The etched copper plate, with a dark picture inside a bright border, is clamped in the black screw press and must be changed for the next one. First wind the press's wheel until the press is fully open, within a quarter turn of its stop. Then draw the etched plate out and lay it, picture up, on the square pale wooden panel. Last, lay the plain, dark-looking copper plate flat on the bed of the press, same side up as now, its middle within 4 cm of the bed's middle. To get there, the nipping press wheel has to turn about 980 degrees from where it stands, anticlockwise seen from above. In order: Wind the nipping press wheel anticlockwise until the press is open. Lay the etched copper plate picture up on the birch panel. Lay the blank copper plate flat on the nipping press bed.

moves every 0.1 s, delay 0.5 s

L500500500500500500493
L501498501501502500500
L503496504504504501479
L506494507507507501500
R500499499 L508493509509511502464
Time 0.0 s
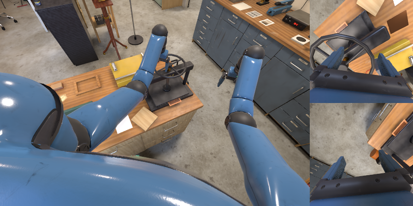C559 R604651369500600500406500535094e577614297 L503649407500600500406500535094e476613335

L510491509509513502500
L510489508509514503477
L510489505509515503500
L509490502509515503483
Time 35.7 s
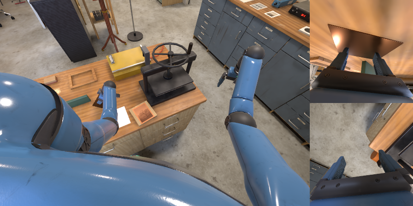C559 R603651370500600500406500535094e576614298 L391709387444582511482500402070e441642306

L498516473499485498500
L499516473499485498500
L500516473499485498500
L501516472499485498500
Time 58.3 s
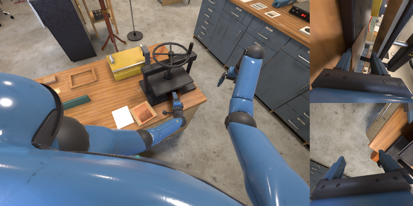C559 R604651369500600500406500535094e577614297 L531698387492522597498402522053e482642290

L500500497
hold
L500500500500500500460
L500500500500500500460
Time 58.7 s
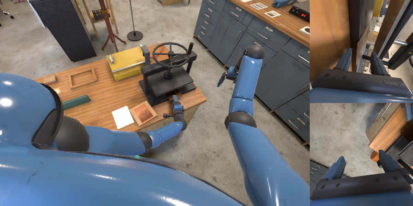C559 R603651369500600500406500535094e577614297 L532700381492522597498403522052e481643287

L500499500500500500460
hold
L500500500500500500460
L500500500500500500470
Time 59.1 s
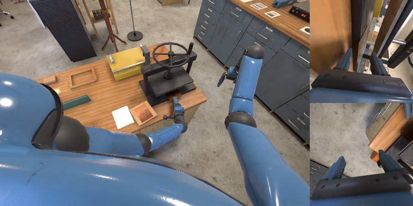C559 R603651369500600500406500535094e577614297 L532700379492522597498403522052e480644285

hold
hold
hold
hold
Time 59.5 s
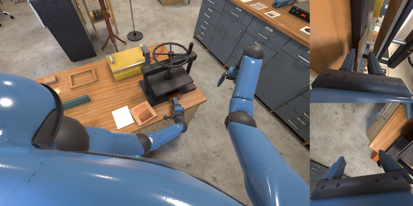C559 R604651369500600500406500535094e577614297 L532700379492522597498403522030e480644285

L503498508498501500500
L507496517495503500500
L509495521494503500500
L509497520494503500500
L506501515496503500500
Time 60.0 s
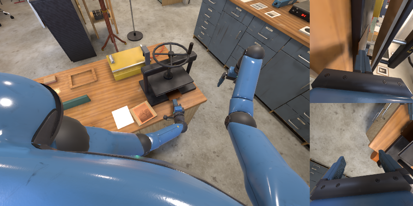C559 R604651369500600500406500535094e577614297 L532700379492522597498403522000e480644285

L501505509498502500500
L499508505
L498508504
L496506507
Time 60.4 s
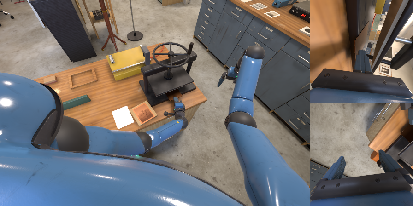C559 R604651369500600500406500535094e577614297 L535699385495528596499404528000e481643288

L493505512
L490505516
L489505517
L489505518
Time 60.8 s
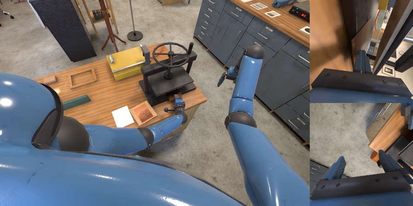C559 R604651369500600500406500535094e577614297 L536701390498532595500405532000e484641292

L489505517
L489505516498499500500
L491505514
L493505508
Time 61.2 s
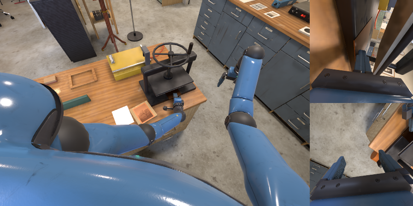C559 R603651370500600500406500535094e577614298 L534701395498531595500405531000e485639297

L496505503
hold
hold
L498499499
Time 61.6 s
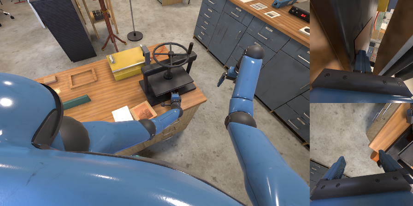C559 R603651370500600500406500535094e577614298 L531701402498531595499405531000e486636301

L500494495
L505492486
L511493477
L515495468
L517496464
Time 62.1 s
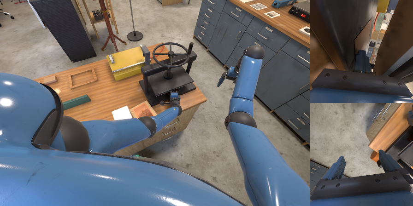C559 R603651370500600500406500535094e577614298 L530701404498531595499405531000e486635303

L518497463
R500500501 L518496464500500500524
L517493464
L518489463501500500540
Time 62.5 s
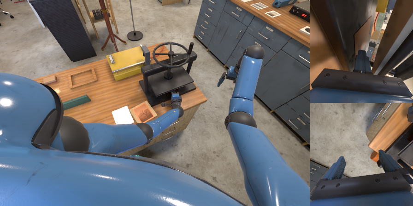C559 R604651369500600500406500535094e577614297 L532699398498533595499405533000e482640295

L517486463501500500540
L516483465500500500540
L512486473500500500540
L508490483500500500540
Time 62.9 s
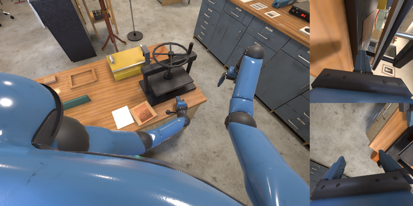C559 R604651369500600500406500535094e577614297 L540697382498533595499405533000e481643287

L504495492500500500537
hold
L500500500
hold
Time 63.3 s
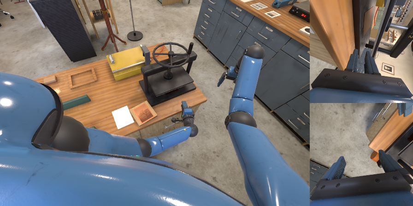C559 R604651370500600500406500535094e577614297 L547692366498532595499405532029e480645279

hold
hold
hold
hold
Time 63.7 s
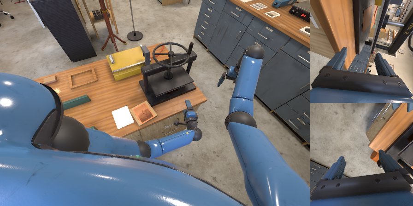C559 R604651369500600500406500535094e577614297 L549689361498532595499405532080e480646278

hold
hold
hold
hold
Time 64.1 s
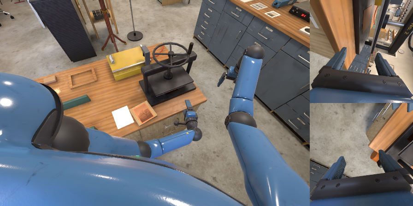C559 R604651370500600500406500535094e577614297 L549689361498532595499405532080e480645278

hold
hold
hold
hold
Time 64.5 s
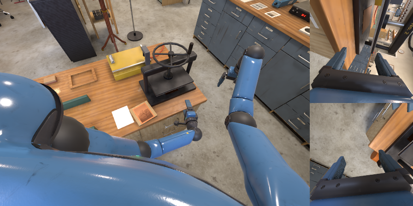C559 R604651369500600500406500535094e577614297 L549689361498532595499405532080e480645278

done
